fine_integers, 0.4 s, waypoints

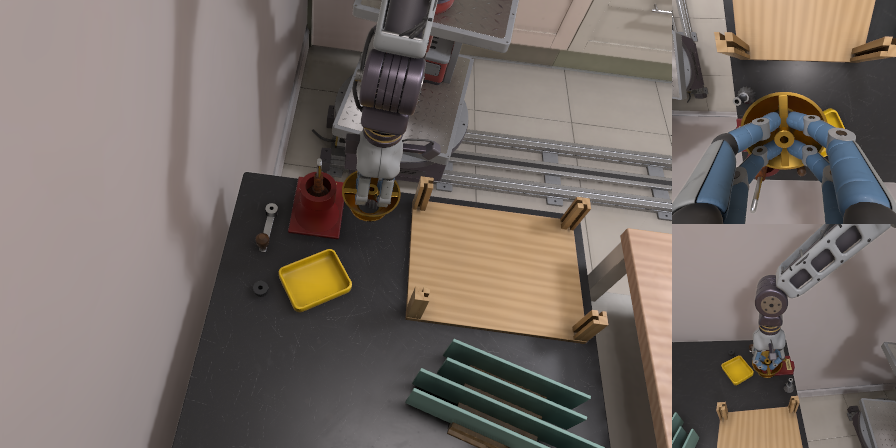R 848 38 159, -1 0 -100, 98 22 0, 5, tips 18 -10 146, 18 11 146, -18 11 147, -18 -10 147. Base. Camera 1398 95 929, -52 -11 -85, -29 96 6
84779,3787,15875,-19580,-24504,29,470,1845,-1010,14636,1842,1059,14617,-1842,1075,14651,-1842,-990,14687,0,0,0

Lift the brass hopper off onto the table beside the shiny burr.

85194,5674,7084,-20076,-24163,-5,0,1845,110,14111,1842,-505,13882,-1842,-511,13901,-1842,877,13810,2,4,0
